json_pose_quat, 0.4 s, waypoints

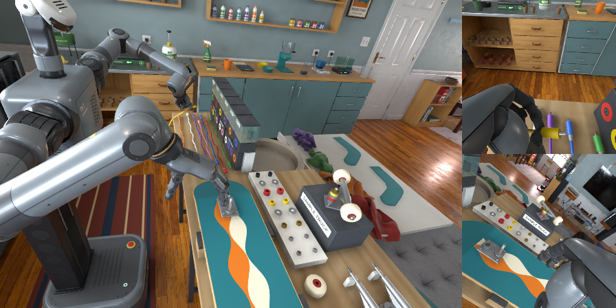R 444 -421 1175, 0 -1 -100, 100 0 0, 96, tips 17 -13 122, 29 106 123, 6 107 125, -18 107 121. L 501 408 1001, 57 2 -82, 40 -88 26, 0, tips 15 -37 107, 24 -52 109, 6 -44 68, -13 -41 61. Base. Camera 393 -826 1570, 24 79 -56, 97 -21 12
{"right": {"position": [0.444, -0.421, 1.175], "rotation": [0.001, 0.707, 0.707, -0.002], "gripper": 0.096, "thumb": [0.017, -0.013, 0.122], "index": [0.029, 0.106, 0.123], "middle": [0.006, 0.107, 0.125], "ring": [-0.018, 0.107, 0.121]}, "left": {"position": [0.501, 0.408, 1.001], "rotation": [0.062, 0.924, 0.239, 0.293], "gripper": 0.000, "thumb": [0.015, -0.037, 0.107], "index": [0.024, -0.052, 0.109], "middle": [0.006, -0.044, 0.068], "ring": [-0.013, -0.041, 0.061]}, "base": [0.000, 0.000, 0.000]}

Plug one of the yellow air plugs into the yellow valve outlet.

{"right": {"position": [0.445, -0.422, 1.175], "rotation": [0.000, 0.707, 0.707, 0.000]}, "left": {"position": [0.547, 0.412, 0.961], "rotation": [0.064, 0.923, 0.239, 0.295], "thumb": [0.018, -0.042, 0.105], "index": [0.024, -0.046, 0.106], "ring": [-0.013, -0.041, 0.062]}}
